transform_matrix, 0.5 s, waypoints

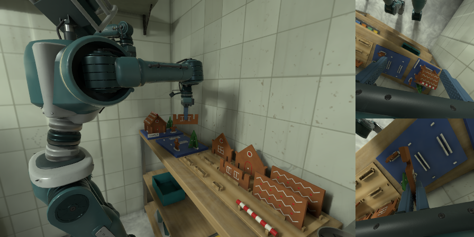R 555 -36 187, -3 0 -100, 60 80 -1, 7. L 308 159 447, 0 0 -100, 0 100 0, 110. Base. Camera -101 -682 385, 66 72 -22, 74 -68 0
right matrix: -0.802 0.596 -0.028 0.555 0.596 0.803 0.004 -0.036 0.024 -0.014 -1.000 0.187; gripper: 0.007
left matrix: -1.000 0.001 0.001 0.308 0.001 1.000 0.001 0.159 -0.001 0.001 -1.000 0.447; gripper: 0.110
base: 0.000 0.000 0.000

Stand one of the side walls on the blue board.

right matrix: -0.958 0.286 -0.026 0.564 0.286 0.958 0.009 -0.005 0.027 0.001 -1.000 0.107; gripper: 0.000
left matrix: -1.000 0.001 0.000 0.308 0.001 1.000 0.000 0.159 0.000 0.000 -1.000 0.446
